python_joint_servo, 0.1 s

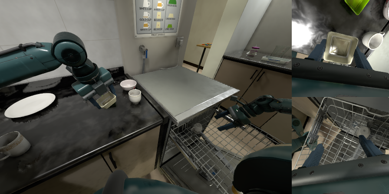R joints 17 99 -49 84 -34 58 93, 358 -512 776, 27 53 -81, 78 -61 -13, 91. L joints 100 31 -80 107 90 -90 109, 455 60 978, 26 -15 -96, 50 -82 26, 67. Torso joints 284. Base. Head -14 37. Camera 114 -21 1226, 78 -19 -60, -24 -97 0
right.servo_j([0.290, 1.720, -0.855, 1.469, -0.595, 1.014, 1.622])
right.gripper.move(0.091)
left.servo_j([1.743, 0.544, -1.391, 1.865, 1.573, -1.577, 1.900])
left.gripper.move(0.067)
torso.move(0.284)
base.move(0.000, 0.000, 0.000)
head.move(-0.245, 0.645)

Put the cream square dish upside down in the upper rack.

right.servo_j([0.344, 1.839, -0.930, 1.547, -0.371, 1.120, 1.494])
left.servo_j([1.729, 0.580, -1.329, 1.899, 1.598, -1.514, 1.898])
left.gripper.move(0.061)
head.move(-0.242, 0.645)
